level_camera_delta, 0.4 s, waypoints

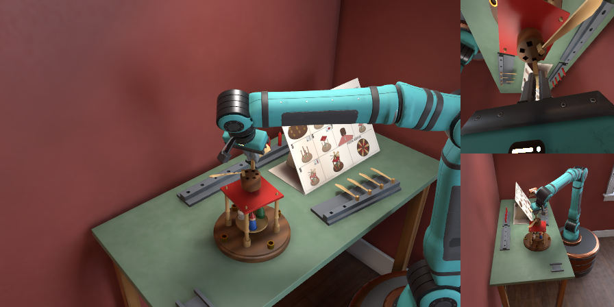R 40 682 994, 22 88 42, -89 0 45, 8. Camera 961, -2 56 83, 100 4 0

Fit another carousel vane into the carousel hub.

R501501501500500500492
